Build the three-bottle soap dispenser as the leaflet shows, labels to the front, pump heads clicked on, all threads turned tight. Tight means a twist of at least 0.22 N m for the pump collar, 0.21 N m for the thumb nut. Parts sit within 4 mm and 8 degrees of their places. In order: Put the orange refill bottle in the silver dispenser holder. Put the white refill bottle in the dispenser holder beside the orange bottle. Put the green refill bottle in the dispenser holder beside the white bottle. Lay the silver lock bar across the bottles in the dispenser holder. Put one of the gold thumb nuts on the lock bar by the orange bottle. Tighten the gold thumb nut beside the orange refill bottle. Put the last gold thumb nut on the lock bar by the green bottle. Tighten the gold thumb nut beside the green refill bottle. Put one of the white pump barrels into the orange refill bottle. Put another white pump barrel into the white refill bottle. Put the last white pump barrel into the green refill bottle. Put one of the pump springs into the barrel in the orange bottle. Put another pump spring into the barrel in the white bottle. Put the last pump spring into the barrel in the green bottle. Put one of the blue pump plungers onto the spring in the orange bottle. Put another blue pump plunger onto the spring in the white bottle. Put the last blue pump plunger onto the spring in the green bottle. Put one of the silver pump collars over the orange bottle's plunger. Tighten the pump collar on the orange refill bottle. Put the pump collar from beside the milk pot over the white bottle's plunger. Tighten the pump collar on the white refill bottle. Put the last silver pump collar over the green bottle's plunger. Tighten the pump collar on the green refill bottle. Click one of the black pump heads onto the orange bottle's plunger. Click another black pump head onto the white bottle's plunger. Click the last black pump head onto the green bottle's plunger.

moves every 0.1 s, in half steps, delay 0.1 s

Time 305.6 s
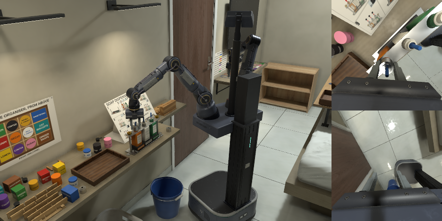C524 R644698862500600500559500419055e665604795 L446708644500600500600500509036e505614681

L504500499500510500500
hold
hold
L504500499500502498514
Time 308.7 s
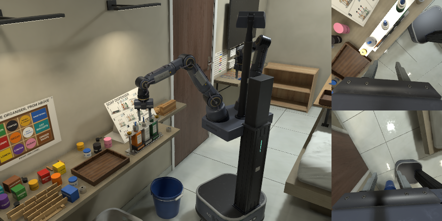C524 R661698849499600500559501419055e679604784 L464686631500600500600500503050e526609671

B496503499
B497509497
B492514496
B488519495
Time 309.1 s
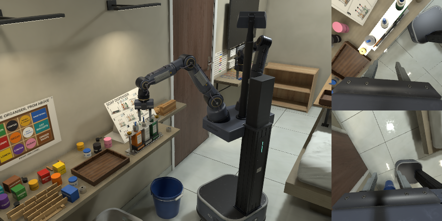C524 R660698847500600500559500419055e681604781 L462687630501600500600499502050e528609668

B485524493
B483529491
B480535490
B477539489
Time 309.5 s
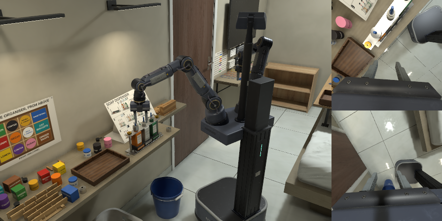C524 R659698835499600500557500418055e678604770 L456686622500600500600500500050e523609660

B475543488
B472548486
B470552485
B468554485
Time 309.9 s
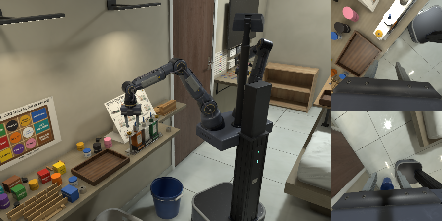C524 R654698815499600500554500416055e671604750 L444686609500600500600500497050e512609646

B466557484
B465561483
B464563482
B462566481
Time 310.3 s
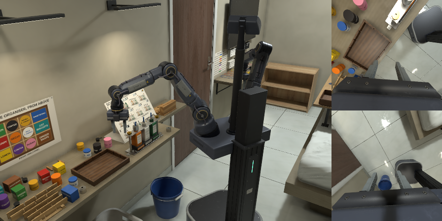C524 R647698789499600500550500413055e662604724 L427686593500600500600500492050e498609627

B461567481
B461567481
B461568480
B461568480
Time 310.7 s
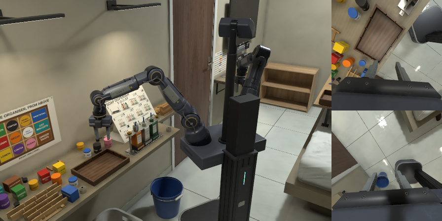C524 R637698759499600500545500411055e648604694 L407687576500600500599499487050e480609606

B461568481
B461568481
B462565481
B463563482
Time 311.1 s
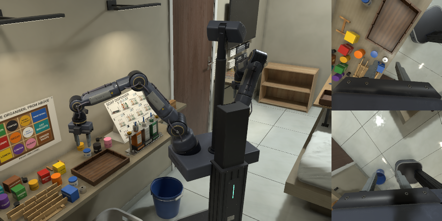C524 R625698729500600500540500408055e633604664 L386687559501600500598499481050e460609585

L503496503 B464562482
B466559483
B467557484
B470552486
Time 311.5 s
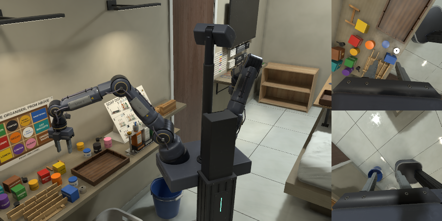C524 R614698704500600500536500407055e618604637 L366687546500600500597499476050e441609568

B471549486
B473546486
B476541488
B478537490
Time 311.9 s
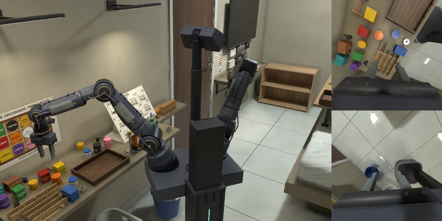C524 R604698684500600500532500405055e605604616 L350687535500600500596499472050e425609554

B481532491
B484527492
B488521494
B490516495
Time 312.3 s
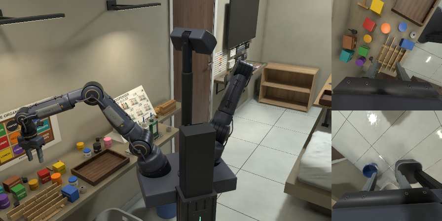C524 R597698671500600500530500404055e596604603 L339687529501600500595499470050e414609546

B493511497
B497506498
B503505499
B511509500
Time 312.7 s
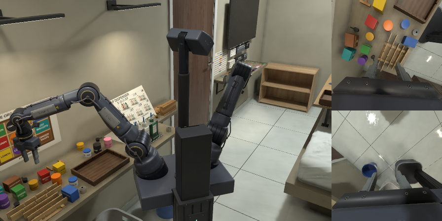C524 R595698667500600500529500404055e592604598 L336687527500600500595499469050e410609542

B515513500
B513511500
hold
hold
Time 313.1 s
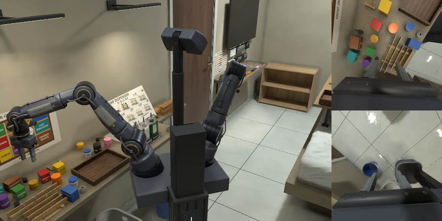C524 R589698672500600500529500404055e587604601 L330687532501600499595499469050e405609546

hold
hold
hold
hold
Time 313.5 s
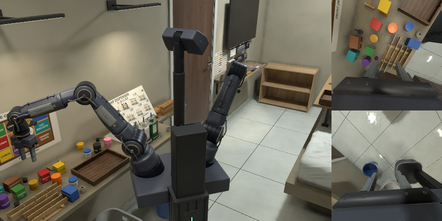C524 R590698671499600500529500404055e587604601 L331687531500600500595500469050e405609546

hold
hold
L508504500500490500504
L518512502500480500500
L534522505500462500500
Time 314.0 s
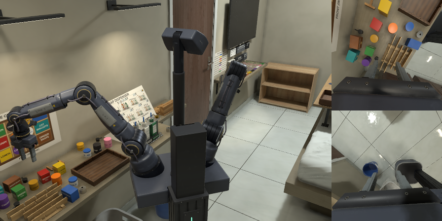C524 R590698671500600500529500404055e587604601 L331687532500600500596499471050e405609546

L548532506500444500500
L561544509500424500500
L571552511500412500500
L579558513500402500500
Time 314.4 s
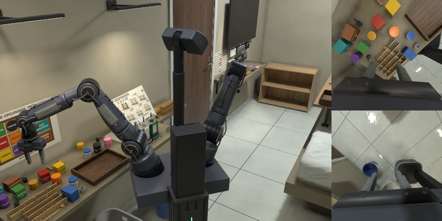C524 R590698671500600500529500404055e587604601 L340693533500600500600500508054e410605547

L579558513500402500500
L577556515500402500500
L577556515500402500500
L579558513500400500500
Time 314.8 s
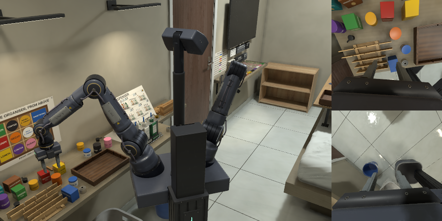C524 R590698671500600500529500404055e587604601 L355706536500600500572500569054e418601546

L577558513500402500500
L577558513500402500500
L573554512500406500500
L565548512500418500500
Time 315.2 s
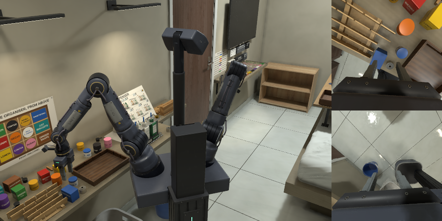C524 R590698671500600500529500404055e587604601 L371718540500600500510500599054e421599545

L555540510500430500500
L538528506500452500500
L524516501500468500500
L512508501
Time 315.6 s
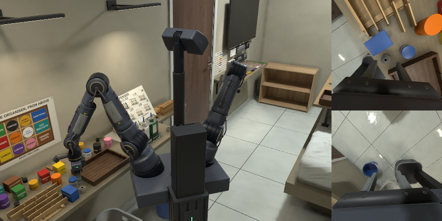C524 R590698671500600500529500404055e587604601 L382727542500600500462500592054e420600546

hold
L500500500502500500500
hold
hold
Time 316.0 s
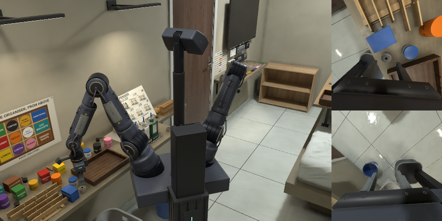C524 R590698671500600500529500404055e587604601 L384728542500600500455500589054e420600546

hold
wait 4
L500516498
L498534498
L501552496498500498500
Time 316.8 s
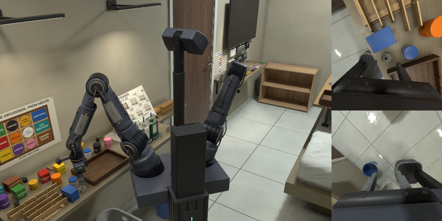C524 R590698671499600500529500404055e587604601 L384728542499600500455499589054e419600547

L499556496
L501554496
L500544498500500500460
L500524498500500500460
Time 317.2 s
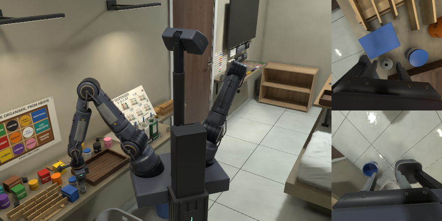C524 R590698671499600500529500404055e587604601 L384740542501600500455501589054e407607551

L500508498500500500460
hold
L502498498500500500460
L500498498500500500462
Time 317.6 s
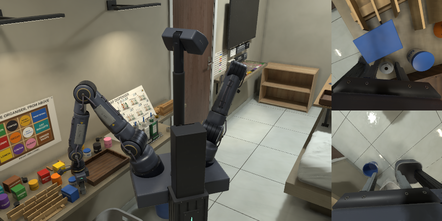C524 R590698671500600500529500404055e587604601 L384743542501600499455501589038e404609551

L500496498
L500482500
L502462500
L505438505
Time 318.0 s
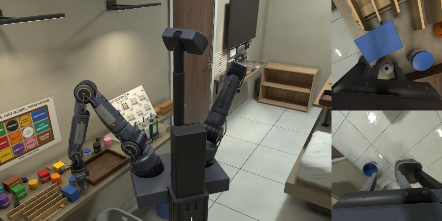C524 R590698671500600500529500404055e587604601 L384742542501600499455501589037e405609551

L513422517500498500500
L531422546500496500500
L550434572500494500500
L560444593500492500500
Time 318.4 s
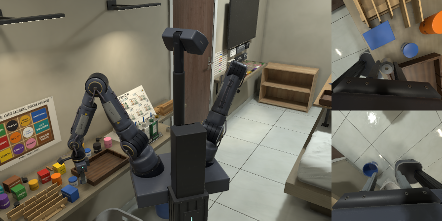C524 R590698671500600500529500404055e587604601 L386728546500600499454501589037e421599547

L564450600500490500500
L566452600500490500500e536496459
L566452600500490498500e522498474
L568454603502490498500
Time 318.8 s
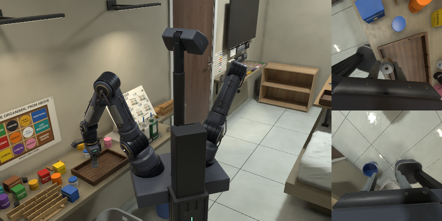C524 R590698671500600500529500404055e587604601 L399717566500600499449501586037e434596534

L565456604502492498500
L567454605502492498500
L567452605500490498500
L567452605500490498500
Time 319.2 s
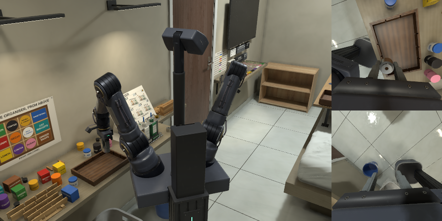C524 R590698671500600500529500404055e587604601 L412707587499600499444500583037e433597533

L567454605500490498500
L567454605502490498500
L569454605502492498500
L566454602500492498500
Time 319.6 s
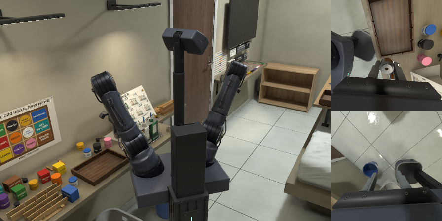C524 R590698671500600500529500404055e587604601 L426698609499600499439500579037e427597543

L566454602500492498500
L564454600500490498500
L566454600502492498500
L566452600502492500500
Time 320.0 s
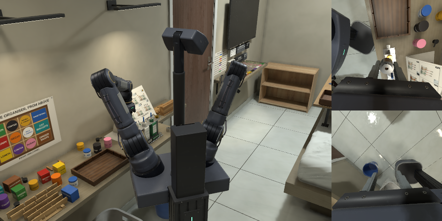C524 R590698671500600500529500404055e587604601 L439688630500600499434501575037e424599560

L564454600502492500500
L562464600500492500500
L558482590500492500500
L542522562
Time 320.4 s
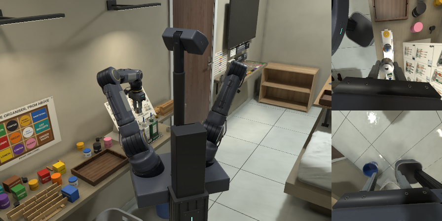C524 R590698671500600500529500404055e587604601 L452679651500600499430501571037e427603579

L520560531
L505570507502498498500
L498552500
L497526497
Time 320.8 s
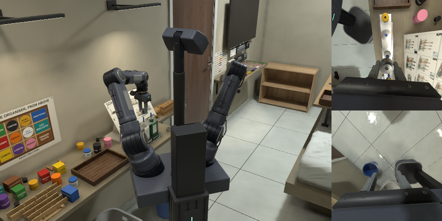C524 R590698671499600500529500404055e587604601 L458688660500600499428501569037e430607591

hold
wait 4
L499498496
hold
hold
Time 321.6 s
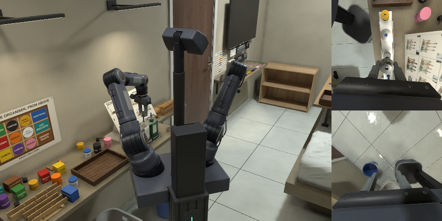C524 R590698671499600500529500404055e587604601 L458691660500600499427501569037e430608591

hold
L498500500
L496504499502500500500
L496508499
L497510497
L498512498
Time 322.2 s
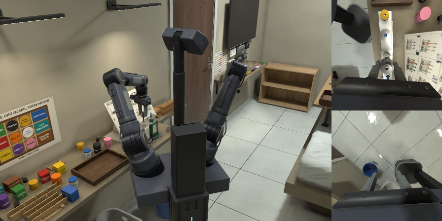C524 R590698671499600500529500404055e587604601 L458692660500600500427500569037e430608591

L498512498
L498512498
L498510498
L500510498
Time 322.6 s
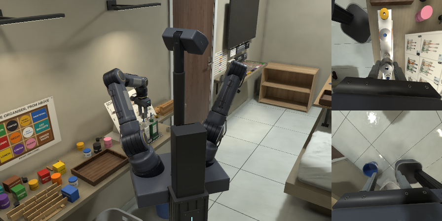C524 R590698671499600500529500404055e587604601 L457695660500600500427500569037e430608592

L500510498
L499512496
L498510498
L498510498
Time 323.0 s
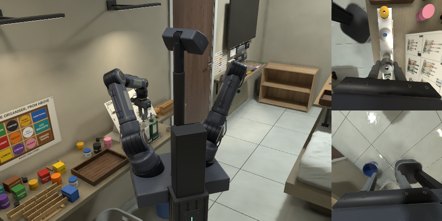C524 R590698671499600500529500404055e587604601 L458697660500600500427500569037e430609593

L500510498
L499512496
L498512498
L498510498
